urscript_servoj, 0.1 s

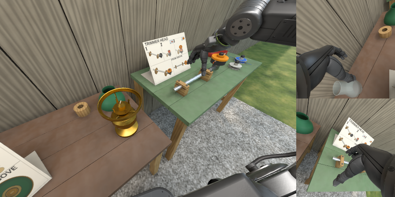R joints -4 119 19 116 100 -58 38, 469 -328 1061, 0 0 -100, 100 0 0, 81, tips 13 -10 103, 18 89 104, 3 90 105, -11 90 102, -24 88 86. L joints 118 80 -102 70 100 -71 -16, 510 567 1007, 0 -2 -100, -100 9 0, 61, tips 12 -2 105, 20 -76 106, 5 -76 106, -8 -34 55, -18 -32 50. Torso joints 612. Base. Camera 131 -22 1285, 68 -20 -70, -28 -96 0
servoj([-0.0739, 2.0799, 0.3361, 2.0209, 1.7537, -1.0176, 0.6634]) # right
rq_move(0) # right
set_thumb([0.013, -0.010, 0.103]) # right
set_index([0.018, 0.089, 0.104]) # right
set_middle([0.003, 0.090, 0.105]) # right
set_ring([-0.011, 0.090, 0.102]) # right
set_little([-0.024, 0.088, 0.086]) # right
servoj([2.0508, 1.4034, -1.7719, 1.2216, 1.7429, -1.2308, -0.2812]) # left
rq_move(62) # left
set_thumb([0.012, -0.002, 0.105]) # left
set_index([0.020, -0.076, 0.106]) # left
set_middle([0.005, -0.076, 0.106]) # left
set_ring([-0.008, -0.034, 0.055]) # left
set_little([-0.018, -0.032, 0.050]) # left
set_torso([0.612])
set_base([0.000, 0.000, 0.0000])

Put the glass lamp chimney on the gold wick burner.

servoj([-0.0747, 2.0804, 0.3363, 2.0205, 1.7538, -1.0175, 0.6632]) # right
servoj([2.0508, 1.3646, -1.8894, 1.0332, 1.7133, -1.1183, -0.2327]) # left
set_thumb([0.013, -0.002, 0.105]) # left
set_middle([0.005, -0.076, 0.105]) # left
set_little([-0.017, -0.032, 0.049]) # left
set_base([0.000, 0.000, -0.0002])
